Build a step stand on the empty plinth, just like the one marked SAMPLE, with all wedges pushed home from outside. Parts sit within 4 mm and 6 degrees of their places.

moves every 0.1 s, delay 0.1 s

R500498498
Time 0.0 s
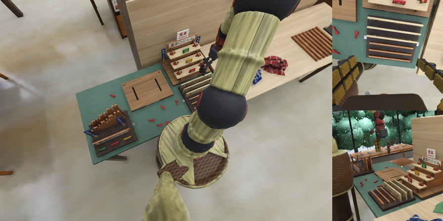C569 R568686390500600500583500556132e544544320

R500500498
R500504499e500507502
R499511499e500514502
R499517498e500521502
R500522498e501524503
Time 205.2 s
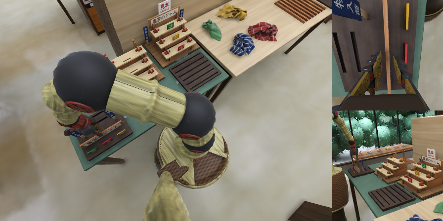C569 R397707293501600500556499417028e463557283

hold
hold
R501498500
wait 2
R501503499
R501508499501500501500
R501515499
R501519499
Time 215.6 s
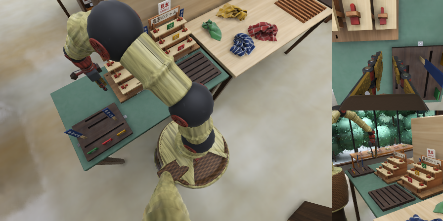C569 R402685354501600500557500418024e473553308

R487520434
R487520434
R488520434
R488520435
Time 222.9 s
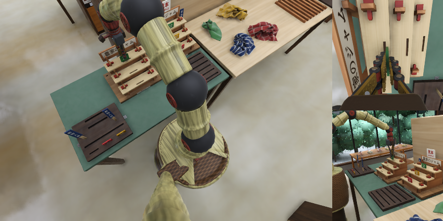C569 R429680413500600499557499418005e483562335

hold
hold
R501499500
hold
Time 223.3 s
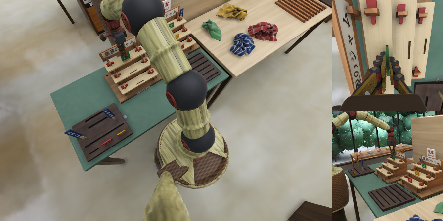C569 R430680415500600500557500418005e483563337

R502500500
R502503500
R502506500
R501508500
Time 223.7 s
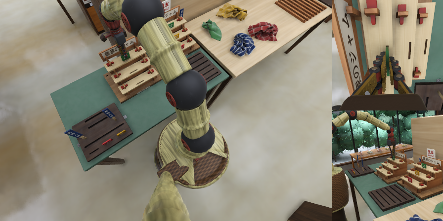C569 R430681415500600500557500418005e483564337

R501509500
R501508499
R502505499
hold
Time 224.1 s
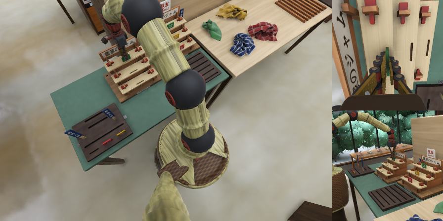C569 R430685415500600500557500418005e482566338

hold
R501500499500499500518
hold
hold
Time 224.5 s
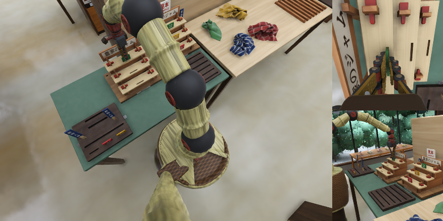C569 R430685415500600500557500418005e482566338

hold
hold
hold
hold
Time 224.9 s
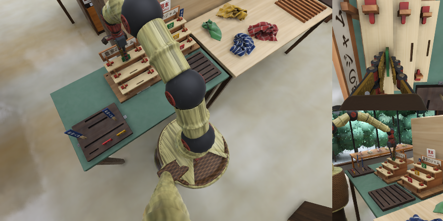C569 R430686415500600500557500418017e482566338

hold
hold
hold
R502488500
R502478499
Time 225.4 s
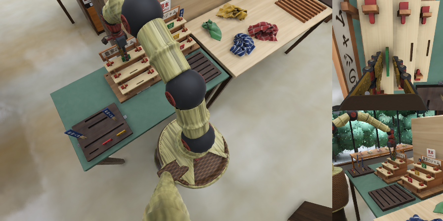C569 R430686415500600500557500418024e482566338

R501469496
R501470488
R500474472
R499483454
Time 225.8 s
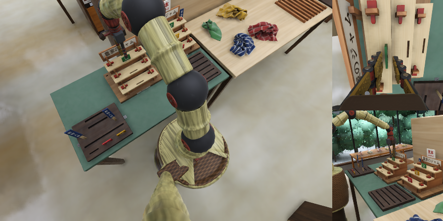C569 R430676413500600500557500418024e484561334

R498491439
R498496431
R498500428499501500500
R499503427
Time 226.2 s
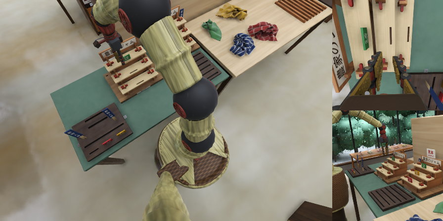C569 R429672392500600501557501418024e487550320

R499505428
R498505428
R498505428
R498506427
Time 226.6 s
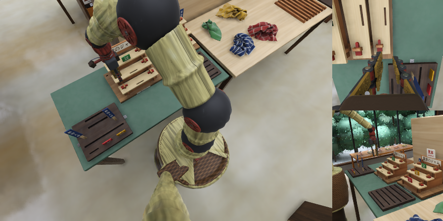C569 R428674363500600501557501418024e491543305

R498506427
R498507428
R498510429
R498515430
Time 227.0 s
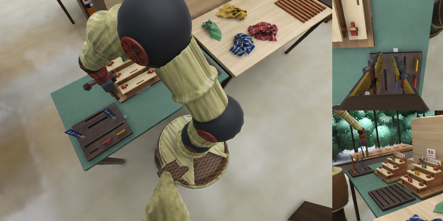C569 R426677335500600501557501418024e494539293

R498525433
R499534438
R500546447
R499553459
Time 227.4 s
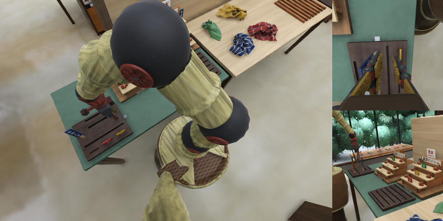C569 R425689306501600501557501418024e488542284

R500555473
R501549485
R501536494499501501500
R501523498
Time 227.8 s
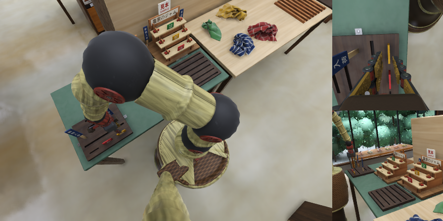C569 R425707296501600501557500418024e478549284

R501511499
hold
hold
hold
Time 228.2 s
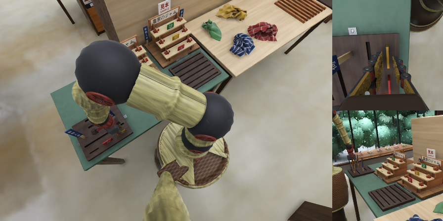C569 R425714296500600500556500417024e474553284

R501503500
R501508500
R502514500
R501516500
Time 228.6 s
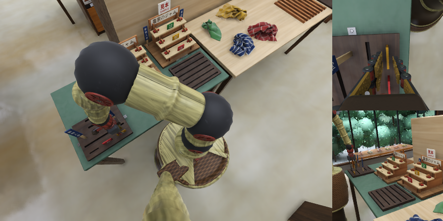C569 R424716296500600500556500417024e471555285

R502515500
R501511500
R501505500
hold
